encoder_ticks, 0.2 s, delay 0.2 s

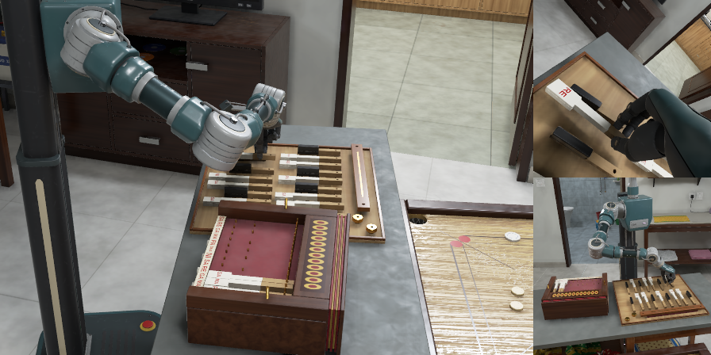R joints 61 33 -85 101 75 -49 -20, 452 62 51, 1 0 -100, 11 99 0, 7, tips 15 38 125, 22 61 126, 3 59 125, -10 41 66, -21 39 60. Torso joints 729. Base. Camera 229 -1686 960, 12 86 -49, 99 -12 2
2743,2419,1080,3202,2903,1494,1826,7,15,38,125,22,61,126,3,59,125,-10,41,66,-21,39,60,729,0,0,2048

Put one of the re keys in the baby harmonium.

2749,2421,1084,3209,2908,1487,1830,0,15,57,118,21,54,125,4,51,122,-10,41,66,-21,40,59,729,0,0,2048
